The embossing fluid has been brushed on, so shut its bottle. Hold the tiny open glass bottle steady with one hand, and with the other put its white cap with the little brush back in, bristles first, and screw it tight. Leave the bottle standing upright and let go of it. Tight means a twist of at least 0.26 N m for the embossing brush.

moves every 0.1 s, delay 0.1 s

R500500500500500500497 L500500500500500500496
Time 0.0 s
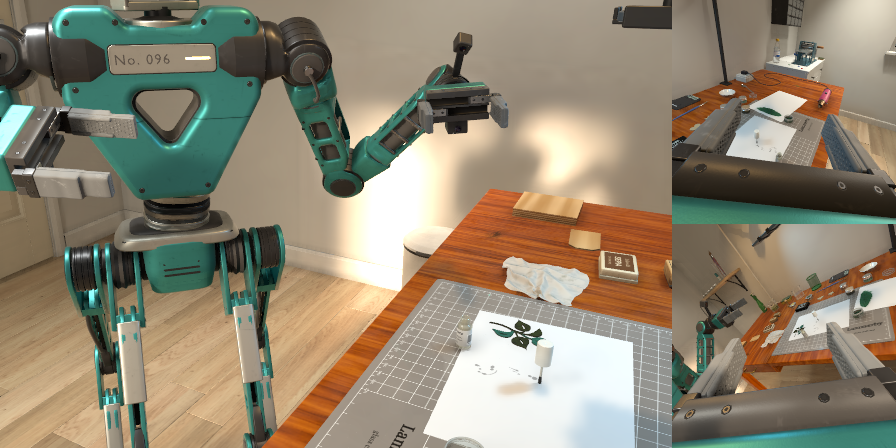C521 R443540412600507503500539408094e356589450 L548540461497507400401510504094e506586549

R504502501 L501503497501500500500
R510506501499500501489 L502507493503499500487
R519513502497499503500 L505513486506498501500
R528519504496499504490 L507520478509498502486
R537525506495499505500 L510528470512497502500
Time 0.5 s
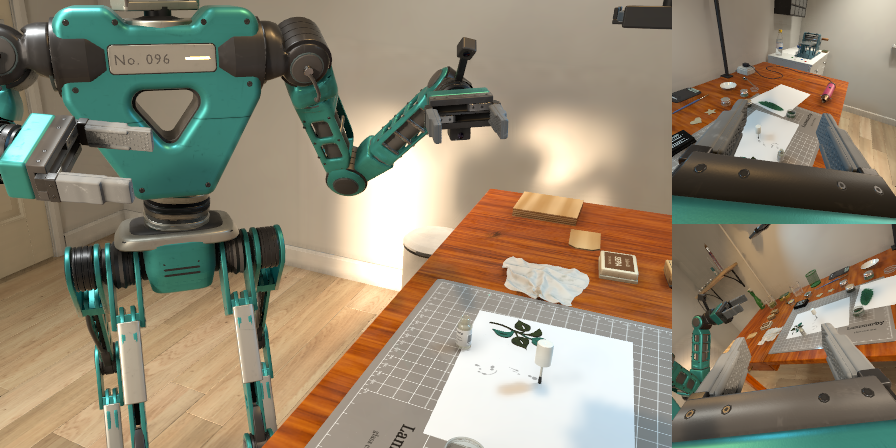C521 R449545413599510504500536407079e358590449 L549545457498513401400509503077e508585550

R543528507495499505489 L511532466514497502482
R545530507494499506500e527506501 L512534464515497502500
R545531507494499506489 L513535463515496502483
R545530507494499506500 L513535463516496502500
R545531507494499506489 L513534463516496502500
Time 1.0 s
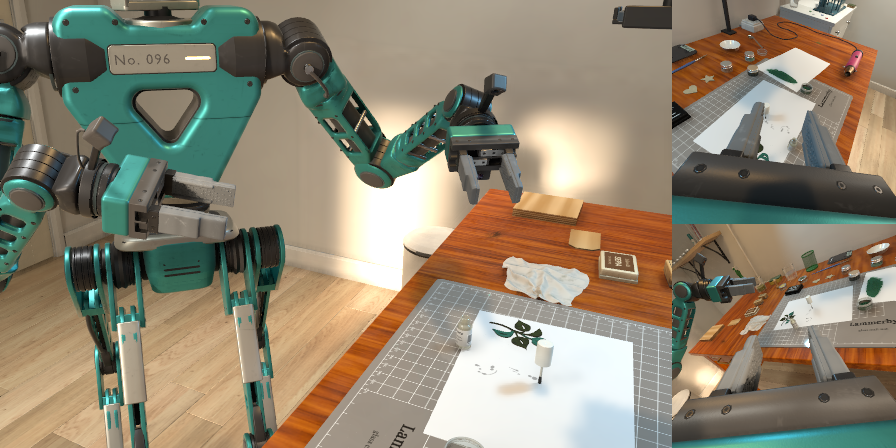C521 R473560417598520505499526404053e370593449 L556563437503539408400504499042e523579546

R545531507494499506500 L513535464515495502500e525497463
R545531507494499506500 L512535465515495503500e511510450
R545530506494499506500 L511533466515496503500e502514444
R545530506494499506500 L509531468514497502500e497512446
R545530506494500506500 L506527473512497501500e494510454
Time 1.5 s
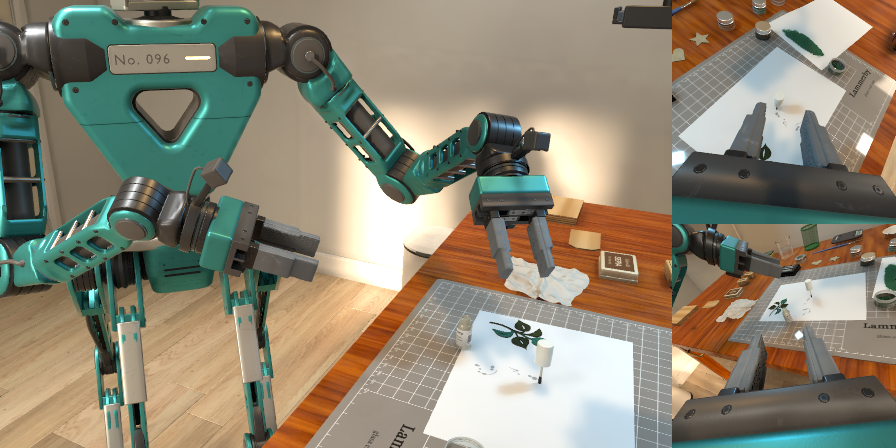C521 R498577420595532504499515401044e386593449 L562581418506564423400501492042e534580524

R545530506494500506500 L504523479510498501500e492507462
R544529506494499506500 L502517485507499501500e492505472
R542527505495499505500e530487493 L501511490504499501500e493504482
R537524503495499505500e526486489 L501506495e495503490
R530519501496500504500e522486491
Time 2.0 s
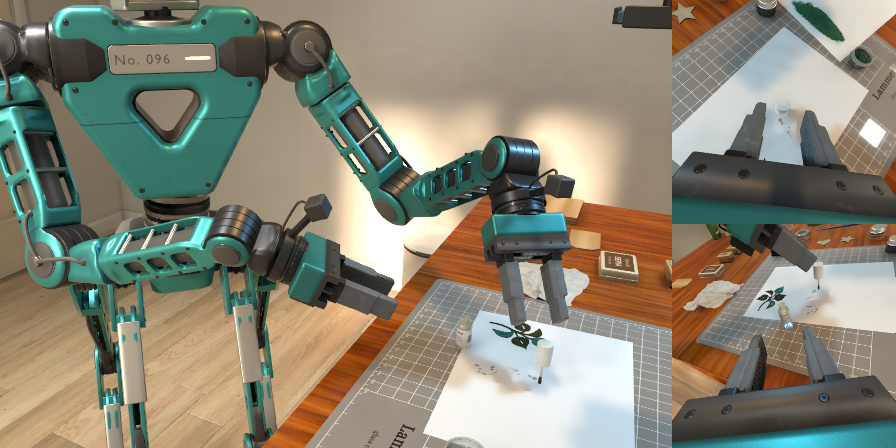C521 R522593424591542502500504400044e404588448 L564591409507574433401500489042e531583505

R522513501497500503500e516488491
R514508500e510491492
R507505499e505495495
R503502500500500500500 L500500500501500500500
hold
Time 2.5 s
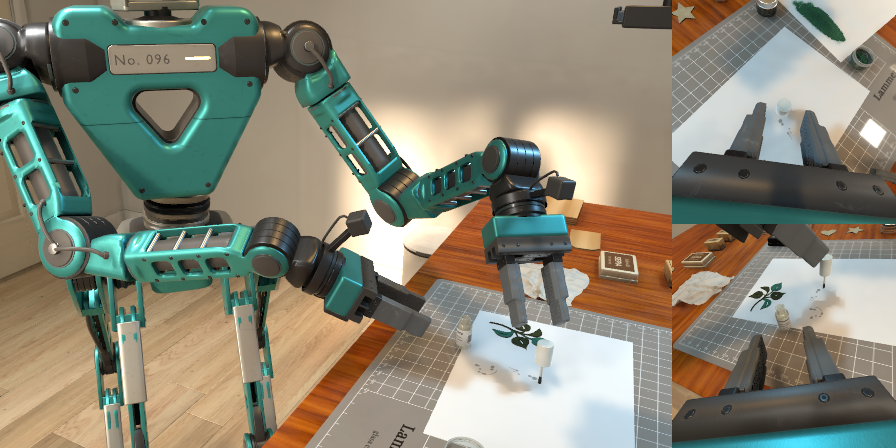C521 R531599424589545501500500400044e412583444 L564591409507574433401500489042e530584504

hold
R500500500500500500496 L499501499500500500497
R504502500 L500503496
R509504500e506493494 L500506494e493504492
R507503500e501489483 L500505496
Re496487476
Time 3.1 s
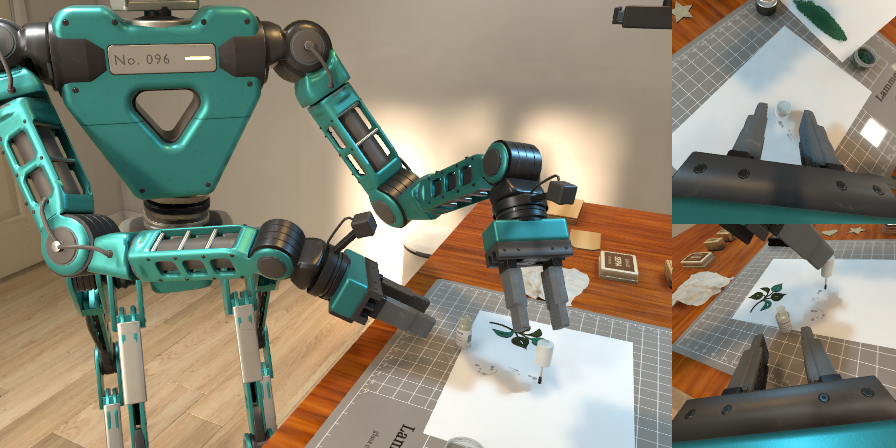C521 R533599425589545501501500400040e413581443 L564593407507575434401500489039e529584502

Re494485474
Re496483475
Re498481476
Re499480478
Re501479480
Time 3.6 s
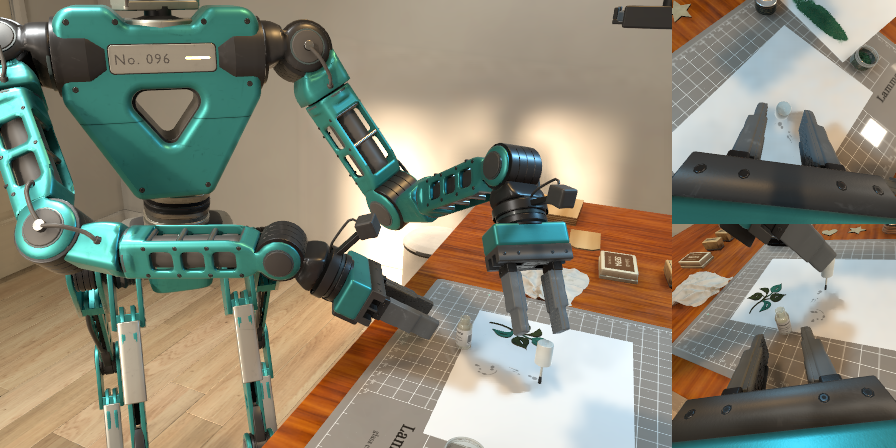C521 R534600424589545500500500400040e411573430 L564593407507574434401500489039e529584502

R503502500500500500495e505480484 L501502498500500500495
R514507500e517483496 L501508492e492504490
R524511501 L501513488e487505484
R526512502 L501512489e490503488
R522511501 L501507493
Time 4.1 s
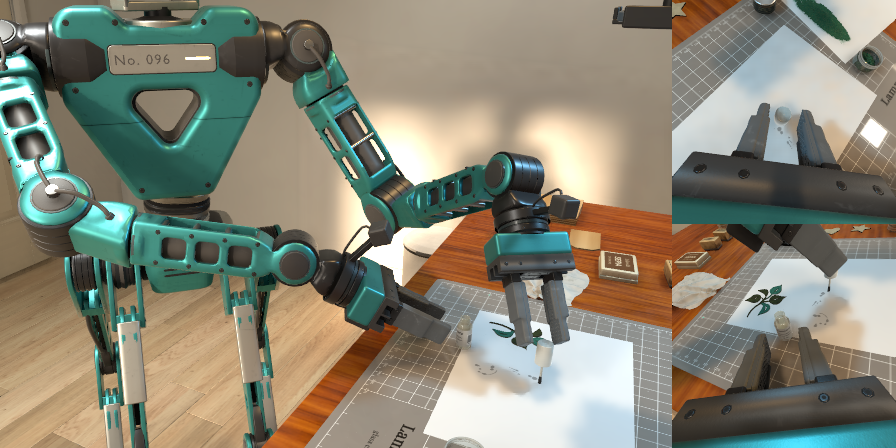C521 R539602424589545500500500400035e418563426 L564597404507575434401500489034e526586498

R516507499
R510504499e514495510
L500500500
R501501500
hold
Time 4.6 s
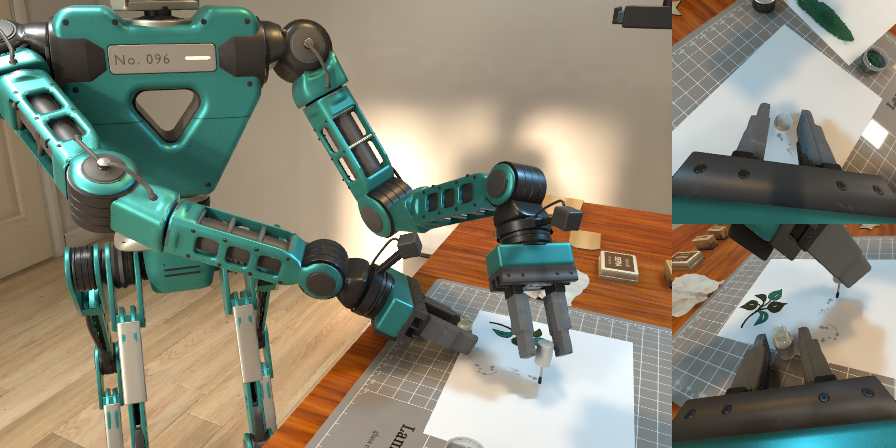C521 R547606425589545500500500400035e428558431 L565598402507574434401500489034e525586496

R500500500500500500466 L500500500500500500480
hold
hold
hold
hold
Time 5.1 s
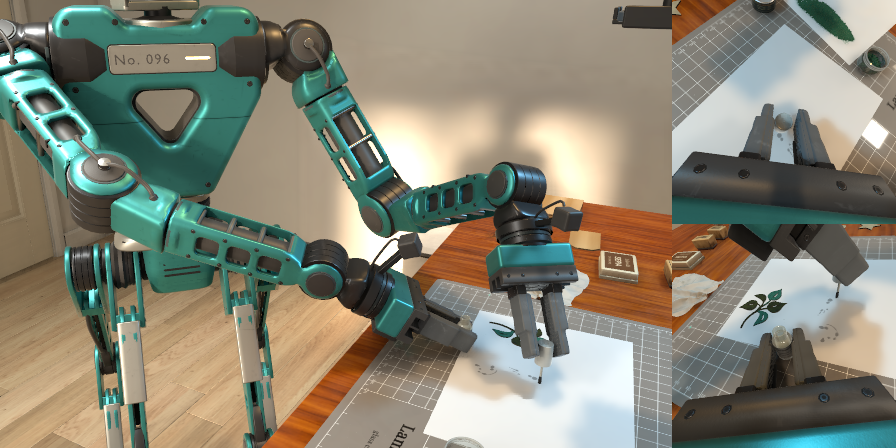C521 R547606425589545500500500400020e428558431 L565598402507575434401500489021e525586496

hold
hold
hold
L500494501
L498488502
L494480506e494502494
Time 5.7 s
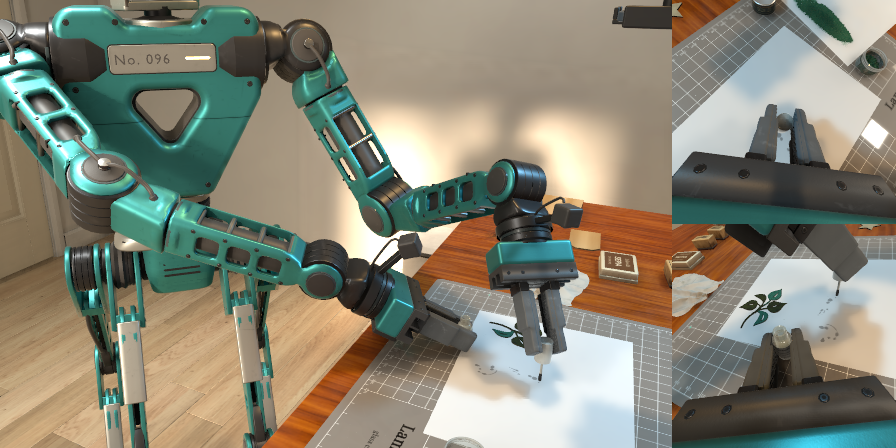C521 R547606425589545500500500400019e428558431 L565597402507574434401500489019e525586496

L488474512e485506489
L480473521500501500500e481509495
L474477528
L471485530
L472493528
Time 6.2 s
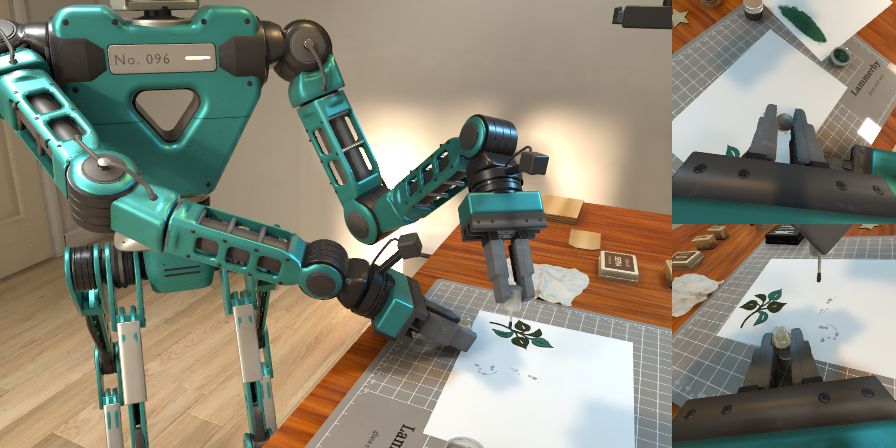C521 R547606425589545500500500400019e428558431 L555584413508574433401501490019e518589495

L476500524500501501500
L482505518
L489508511
L495508505
L498506501
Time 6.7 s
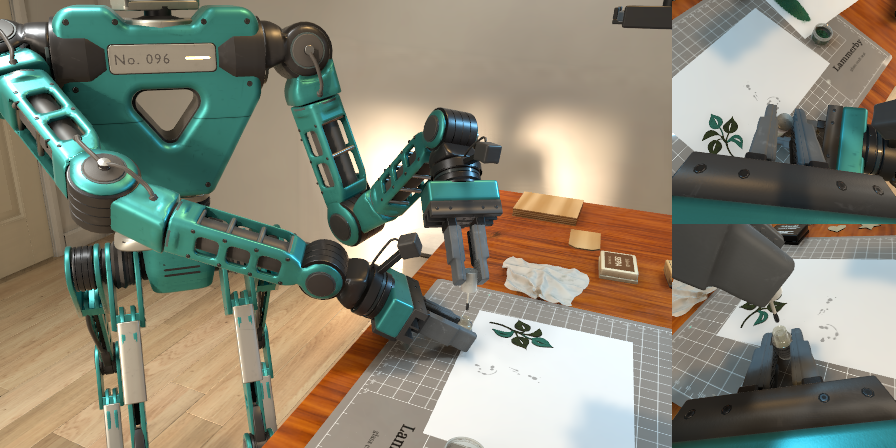C521 R547606425589545500500500400019e428558431 L545585423506574433400500490019e511594504

hold
hold
hold
L501501500
L501503500
L500506500
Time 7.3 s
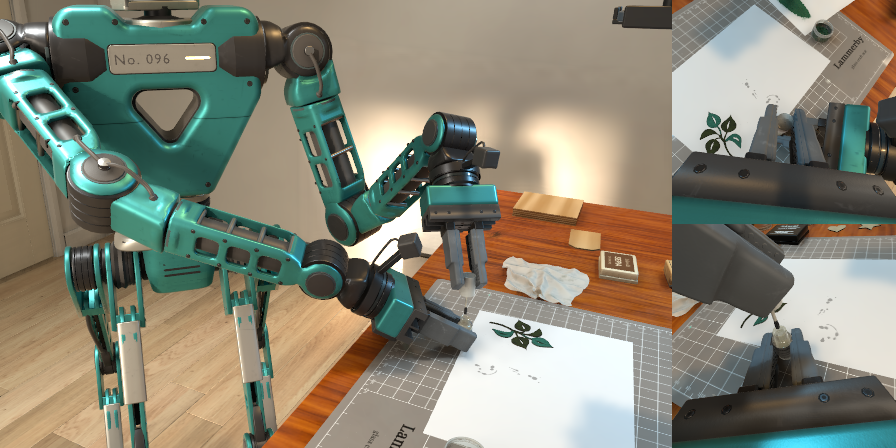C521 R547606425589545500500500400019e428558431 L545586423506574433400500491019e510594505

L500509500
L500511500
L500513500e497502508
L500514500
L500512500
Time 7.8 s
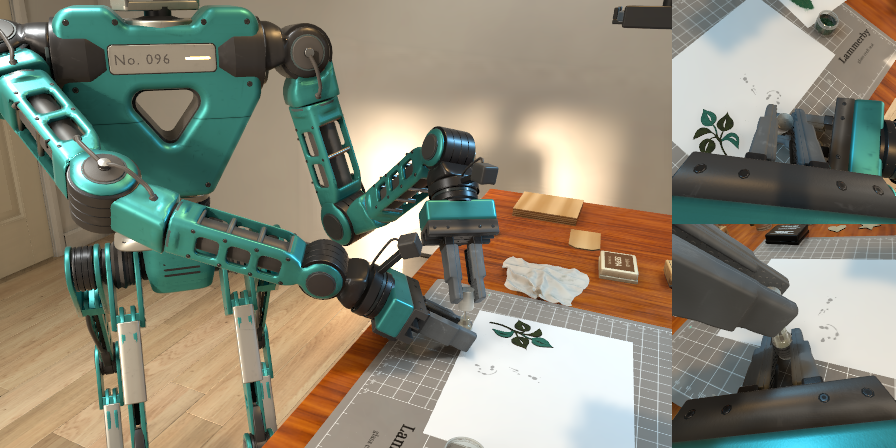C521 R547606425589545500500500400019e428558431 L545592423506574433400500491019e508595508

L500510500
L500508500e491502497
L500506500e489502493
L500503500e491501494
Le495501496
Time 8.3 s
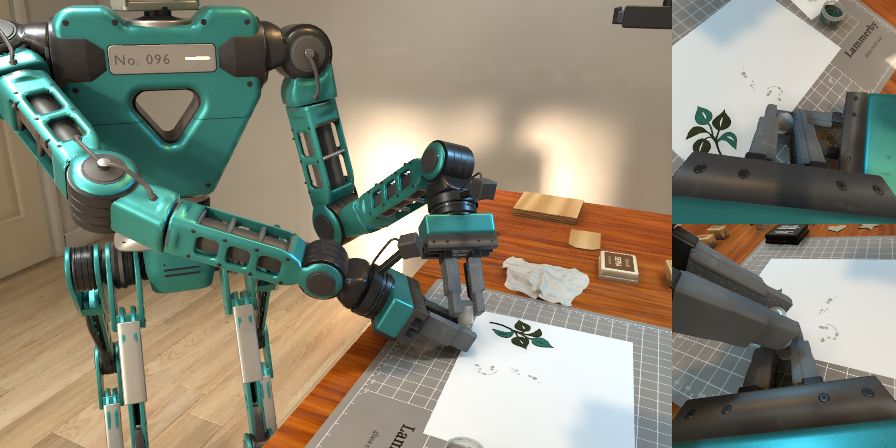C521 R547606425589545500500500400019e428558431 L545596423507574433400500491019e504596508

hold
hold
hold
L499501500501508500500
L499501500501516500500
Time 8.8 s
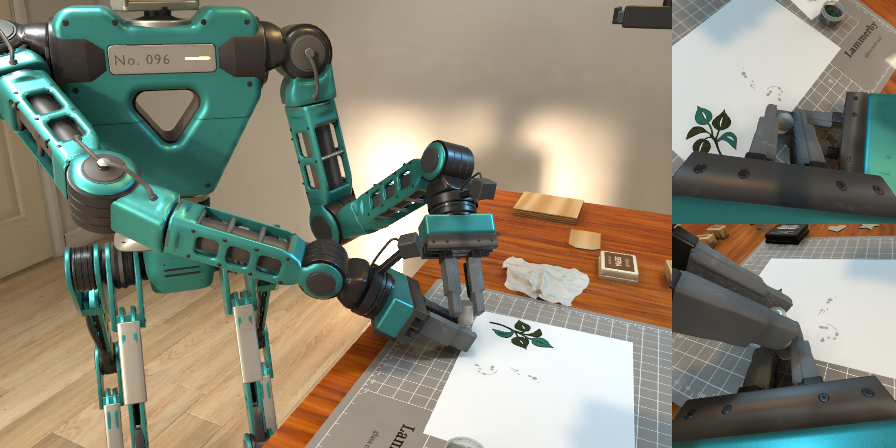C521 R547606425589545500500500400019e428558431 L545596423506574433400500492019e503596507

L499501500500519501500
L498501500500519500500
R500500500500500500500 L498501501500519500500
L498501501500519500500
L498501501500519500500
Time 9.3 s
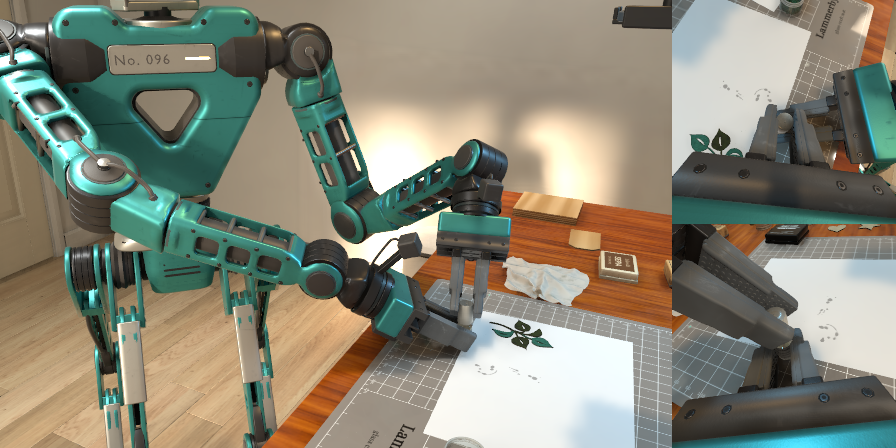C521 R547606425589545500501499400019e428558431 L544596423482574435404500527019e512593507

L499501501501518500511
L499501500501511500500
L500500500500504500500
hold
L499501501501500500500
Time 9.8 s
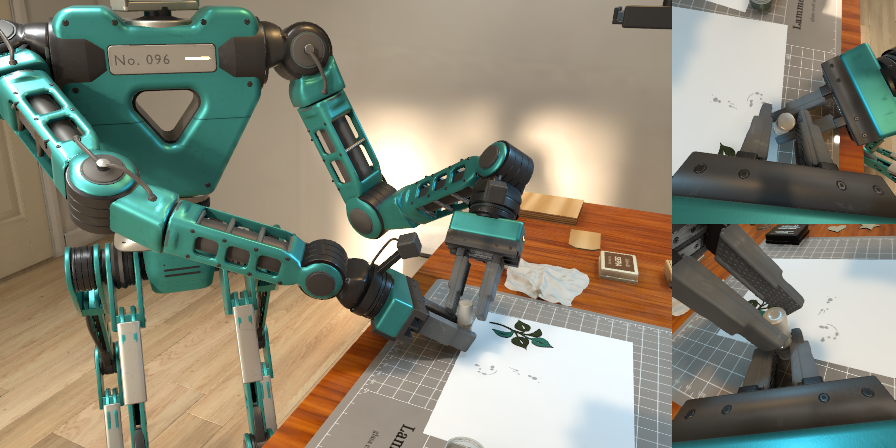C521 R547606425589545500501500400019e428558431 L544596423469574441412501547029e520590505

L499501501504500498500
L499501501509500496500e515492502
L500500502513500494500e524486503
L500500503516500492500e528482500
L500500503518500491500e528480495
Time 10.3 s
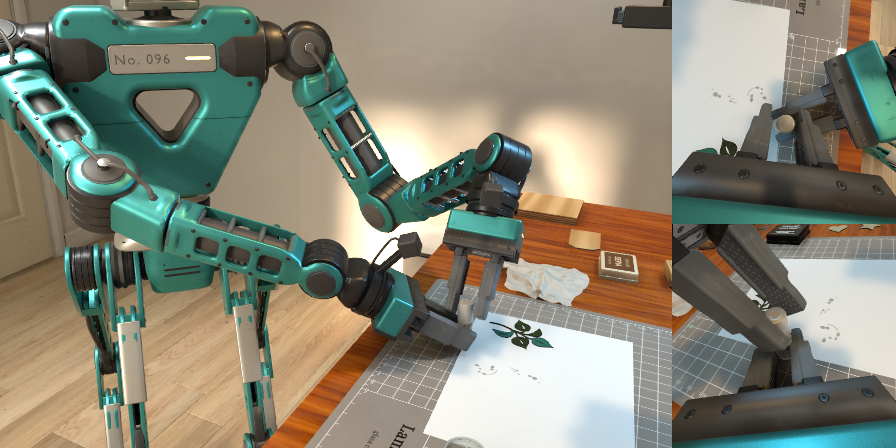C521 R547606425589545501501500400019e428558431 L544597423475584452412500547029e525587506

L500499503518500491500e528478491
L501499501517499491500e525478488
L502500501517499491500e521478485
L501500501517500491500e517479482
L501500501516500492500e513481481
